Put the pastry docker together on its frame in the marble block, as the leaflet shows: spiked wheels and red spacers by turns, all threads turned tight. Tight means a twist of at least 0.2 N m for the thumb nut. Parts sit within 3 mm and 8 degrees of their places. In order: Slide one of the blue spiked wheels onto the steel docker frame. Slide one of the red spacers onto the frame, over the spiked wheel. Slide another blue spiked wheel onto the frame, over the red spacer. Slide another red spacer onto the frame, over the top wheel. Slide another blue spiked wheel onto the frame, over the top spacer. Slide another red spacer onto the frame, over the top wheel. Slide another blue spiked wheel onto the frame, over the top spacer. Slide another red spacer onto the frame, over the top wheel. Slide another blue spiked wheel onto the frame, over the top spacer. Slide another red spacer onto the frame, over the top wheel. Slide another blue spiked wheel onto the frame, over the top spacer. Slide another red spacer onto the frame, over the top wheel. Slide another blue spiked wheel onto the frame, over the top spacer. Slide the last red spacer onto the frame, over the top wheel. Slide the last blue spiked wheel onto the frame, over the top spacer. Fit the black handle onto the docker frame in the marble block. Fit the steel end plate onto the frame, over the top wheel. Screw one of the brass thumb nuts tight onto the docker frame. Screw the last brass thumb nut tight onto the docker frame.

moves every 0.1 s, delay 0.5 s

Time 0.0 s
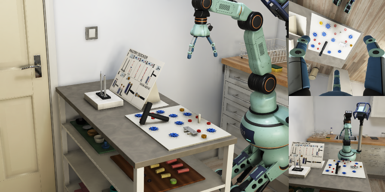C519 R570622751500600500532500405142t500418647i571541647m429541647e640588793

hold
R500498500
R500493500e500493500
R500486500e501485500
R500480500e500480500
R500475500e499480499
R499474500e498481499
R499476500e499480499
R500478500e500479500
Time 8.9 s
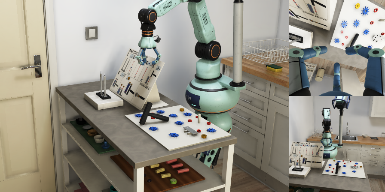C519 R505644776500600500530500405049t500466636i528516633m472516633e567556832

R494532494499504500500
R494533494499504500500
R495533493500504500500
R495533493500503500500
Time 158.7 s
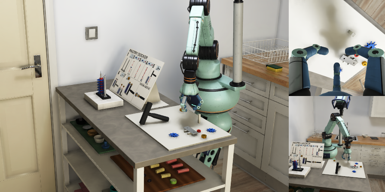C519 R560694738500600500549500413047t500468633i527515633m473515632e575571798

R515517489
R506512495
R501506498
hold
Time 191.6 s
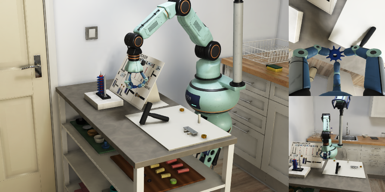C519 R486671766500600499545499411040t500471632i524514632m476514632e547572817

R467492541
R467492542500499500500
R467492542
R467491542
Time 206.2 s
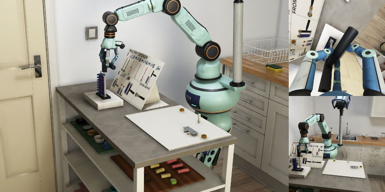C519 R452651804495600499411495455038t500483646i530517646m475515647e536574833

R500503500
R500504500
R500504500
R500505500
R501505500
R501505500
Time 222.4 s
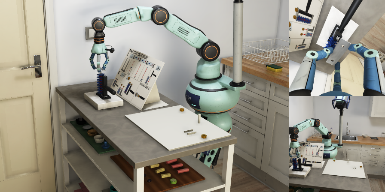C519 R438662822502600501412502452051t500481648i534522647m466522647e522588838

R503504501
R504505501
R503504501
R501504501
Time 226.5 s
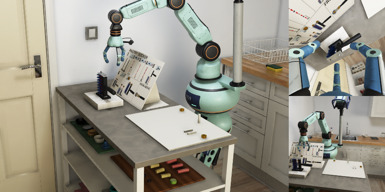C519 R463650817499600503443502418081t500445647i539523647m460523647e542567838

R537494486500463499500t500513500i496498500m504498500
R536494486500463499500t500502499i498498499m503499499
R537495487500462499500t500505498i492495497m508496497
R536495487500463499500t500503499i499499499m502499499
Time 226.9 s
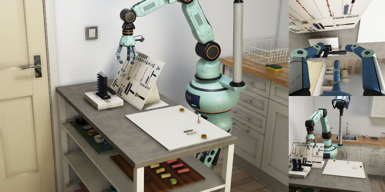C519 R479647811498600501497501400055t500457647i528516647m472516647e556559839

R536495487500463499500t500508498i495497498m505497498
R536495487500463498500t500510498i492496497m508495497
R537495487500463498500t500502501i503502502m497501502
R537495486500463499500t500499501i501500501m499500501
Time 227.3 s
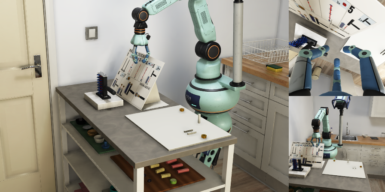C519 R496645805498600501552502415040t500468647i523513646m478513646e568553841

R537494486500462499500t500497502i507504503m493504503
R537494487500462499500
R537495487500463499500
R537496486500464499500m498501500
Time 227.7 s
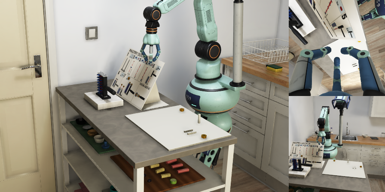C519 R512643800499600500590501456024t500476644i516509644m485509644e579550845

R537497486500466499500
R536501487500473499500
R534506488500482499500
R527513490500491499500
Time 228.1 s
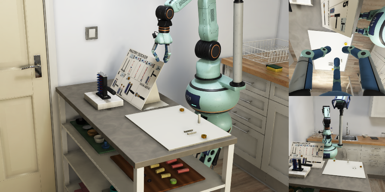C519 R529641794499600500599501513034t500474647i521512646m479512647e587548850

R521520492
R513527494
R508534497
R503542499
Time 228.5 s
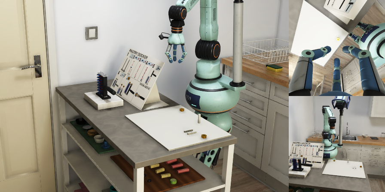C519 R545641789499600500583501555036t500474647i522513647m478513646e592548855

R501548500
R500552500
R500554500
R500553501
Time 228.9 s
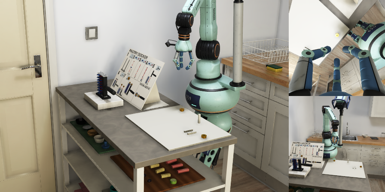C519 R553651786499600501580500559036t500474647i522513647m478513646e590548854

R500552501
R500550500499500500500
R500546500
R500533500
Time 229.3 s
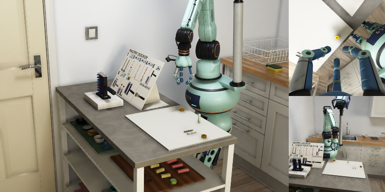C519 R554673785500600501581500559036t500474647i522513647m478513646e584550843

R500521501
R500510501
R500504500
hold
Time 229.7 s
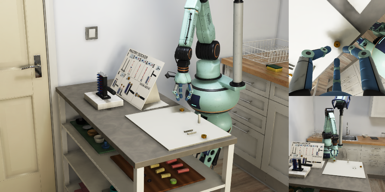C519 R554695785500600501581499559036t500474647i522513647m478513646e574556825

hold
hold
R501506500
R502513499
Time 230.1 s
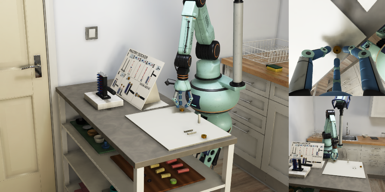C519 R554704786500600500581500559036t500474647i522513647m478513646e568561817

R502514499
R501511500
R501507501
hold
R500500500
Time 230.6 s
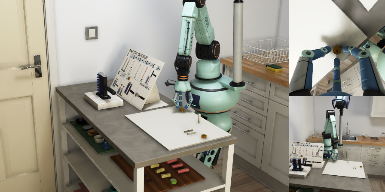C519 R554706785500600500581500559036t500474647i522513647m478513646e568562816

hold
Rt500505500i496497500m504498500
hold
Rt500505500i496497500m504498500
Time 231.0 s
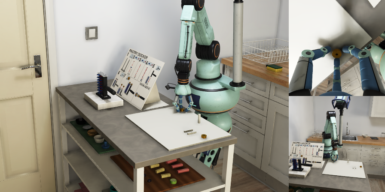C519 R554710785500600500581500559036t500474647i522513647m478513646e566565811

Rt500505500i495498500m504498500
Rt500505500i496498500m504498500
Rt500503499i496498499m503498499
Rt500506497i492495496m508495496
Rt500509495i487492493m513493493
R500498500m512493494
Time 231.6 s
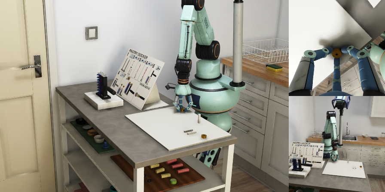C519 R554710785500600500581500559027t500479647i519511647m481511646e566565811

R500489500t500509496m512493494
R500478500
R500464500
R500453500i488494493
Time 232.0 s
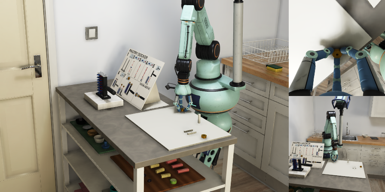C519 R554710785500600500581500559022t500482646i516509647m484510646e566565811

R500447500
R499445499
R499446499
R500447500
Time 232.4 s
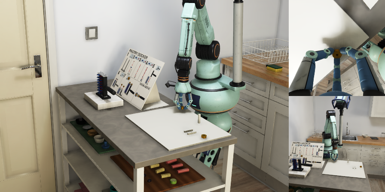C519 R554705785500600500581500559020t500483646i516508646m484509646e568562815

R500445500i488495494
R499446499
R497454500
R494460501
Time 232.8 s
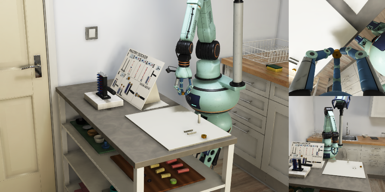C519 R554682785500600499581501559019t500483646i515508645m484509646e579552834

R489469504
R482477506501501500500
R474486509501502500500
R468492512500504500500
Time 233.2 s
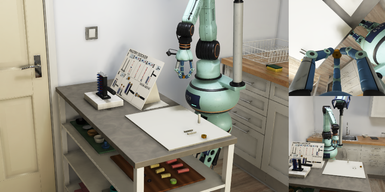C519 R554658785500600499581501559019t500483646i515508645m484509646e588548850

R461499515500508500500
R455505518501511500500
R451508518501512501500
R450510519500512501500
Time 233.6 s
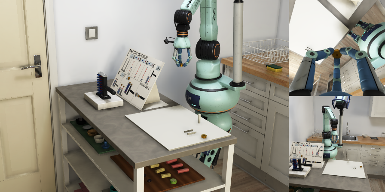C519 R550644787500600500581500559019t500483646i515508645m484509646e591548855

R450510520500512501500
R449510520501513501500
R449510519501513501500i489495495m513492493
R449511520501513501500
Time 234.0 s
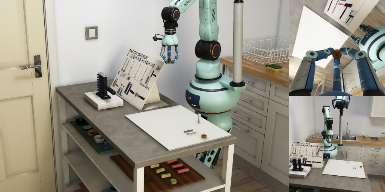C519 R533643793501600500587499549019t500483646i515508645m484509646e588548851

R449511520500513501500
R449511520500513501500
R450510519501512501500
R448510519501512502500
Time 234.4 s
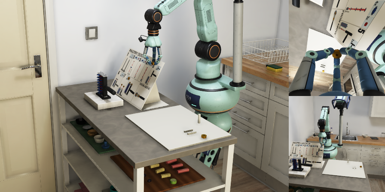C519 R511647801501600500595499532019t500483646i515508645m484509646e577551844

R448511519500513502500
R449511520500513501500
R449511520500512501500
R449511519501512501500
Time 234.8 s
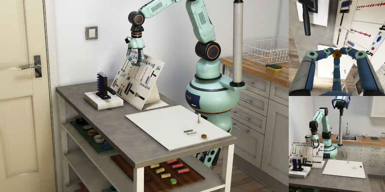C519 R488651810501600499599499513020t500483646i515509646m484509646e562556840

R452510518501509501500
R456509516500506501500
R468507512
R480505507
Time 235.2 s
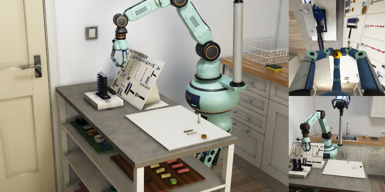C519 R466656818501600500600499495020t500483646i515509646m484509646e544565840

R490502503
R496501501
hold
R500500500
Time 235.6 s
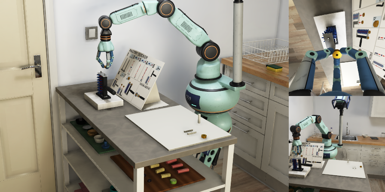C519 R444660826501600500598499481020t500483646i515509646m484509646e528580841

hold
hold
hold
hold
